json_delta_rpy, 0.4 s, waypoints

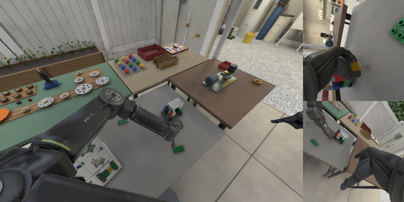R 372 -419 1091, 0 0 -100, 82 57 -1, 60, tips 13 -10 103, 13 87 105, 5 36 62, -8 34 55, -18 33 50. L 484 -70 807, 41 28 -87, -56 83 0, 27, tips 12 -19 104, 20 -58 105, 6 -58 105, -8 -36 47, -18 -35 43. Base. Head 10 48. Camera 130 11 1431, 66 12 -75, 17 -98 0

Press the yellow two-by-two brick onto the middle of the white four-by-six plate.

{"right": {"position": {"x": 0.1, "y": -0.3, "z": 0.0}, "rotation": {"roll": 0.1, "pitch": 0.0, "yaw": 0.0}, "grip": 0.75, "thumb": {"thumb_x": -0.4, "thumb_y": 0.8, "thumb_z": 0.5}, "index": {"index_x": -0.9, "index_y": 2.0, "index_z": -0.7}, "middle": {"middle_x": 0.0, "middle_y": 0.0, "middle_z": 0.1}, "ring": {"ring_x": 0.0, "ring_y": -0.2, "ring_z": -0.5}, "little": {"little_x": 0.2, "little_y": 0.0, "little_z": 0.0}}, "left": {"position": {"x": 22.5, "y": -46.7, "z": -7.8}, "rotation": {"roll": 6.3, "pitch": -9.5, "yaw": -8.0}, "grip": 0.15, "thumb": {"thumb_x": 1.5, "thumb_y": -15.0, "thumb_z": -3.9}, "index": {"index_x": -0.8, "index_y": 6.8, "index_z": -1.7}, "middle": {"middle_x": -0.7, "middle_y": 7.6, "middle_z": -2.9}, "ring": {"ring_x": -0.2, "ring_y": 0.7, "ring_z": 0.5}, "little": {"little_x": 0.5, "little_y": 0.8, "little_z": 0.7}}}
